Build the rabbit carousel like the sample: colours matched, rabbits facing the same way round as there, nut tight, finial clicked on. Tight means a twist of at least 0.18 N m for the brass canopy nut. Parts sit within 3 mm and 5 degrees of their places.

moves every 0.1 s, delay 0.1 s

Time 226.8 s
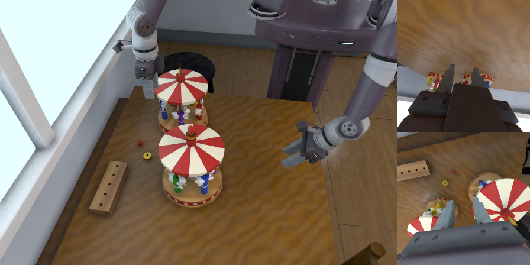C547 R464648430500600500512500599042e506542460 L571686396445582516473501404043e617575413

B505495520
hold
hold
hold
hold
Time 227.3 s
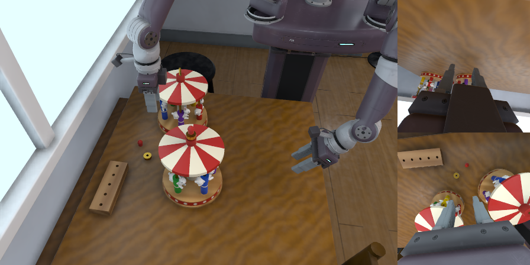C547 R467648419499600499505501600042e506542451 L576686392443582512480501402043e620575412

hold
hold
hold
hold
R499500500
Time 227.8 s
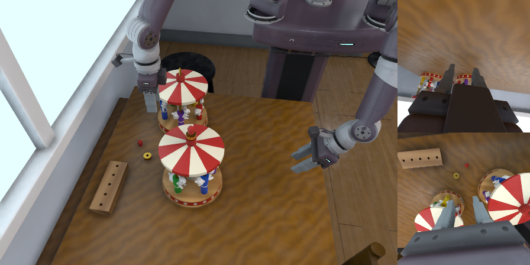C547 R467648419500600499505501600042e506542451 L576686392444582512480501402043e620575412

R496505497500500500505
R492523494
R489542493
R488554493
R487557492
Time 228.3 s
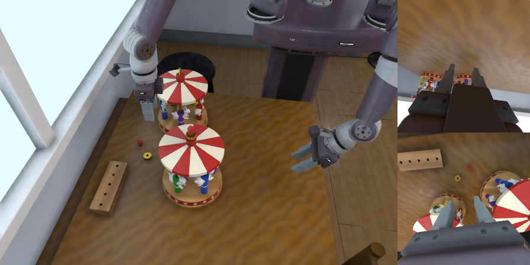C547 R463657416500600500505500600047e501551448 L576686392443582512480501402043e620575412

R488557492
R489555493499501501500
R493545495
R496533498
R499516499
